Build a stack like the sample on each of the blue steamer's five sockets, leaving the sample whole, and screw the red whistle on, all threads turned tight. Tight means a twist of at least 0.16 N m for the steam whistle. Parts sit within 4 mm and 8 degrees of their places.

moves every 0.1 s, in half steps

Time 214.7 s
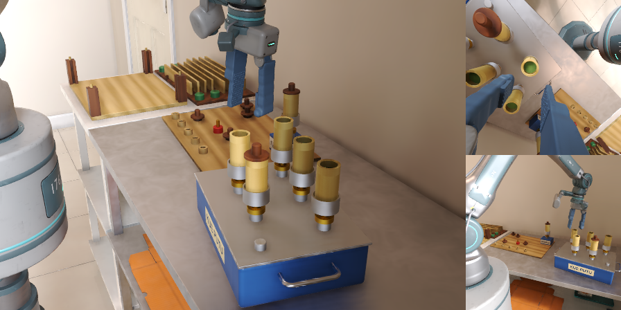C525 R501582476489599510427485567052e424475488

R488542625497496497500
R488542625498496495500
R488542623498496495500
R488544623498494495500
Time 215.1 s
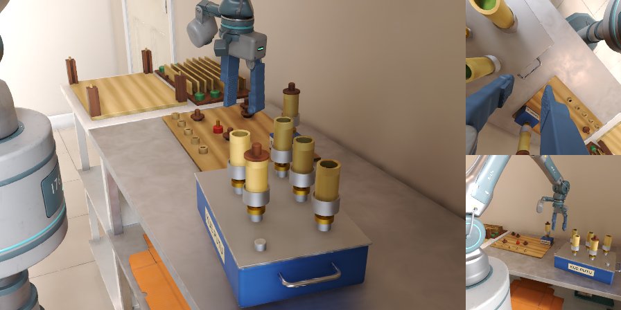C525 R498593506492600506424490564052e424474500

R488544623500494496500
R488542623500496496500
R488542623498496495500
R488544623498494495500
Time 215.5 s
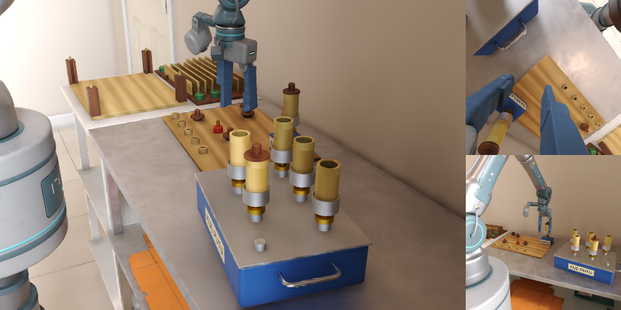C525 R496603533495600503421495561052e427477513

R488544623500494496500
R488544623500496496500
R489546622500496496500
R491548618500494496500
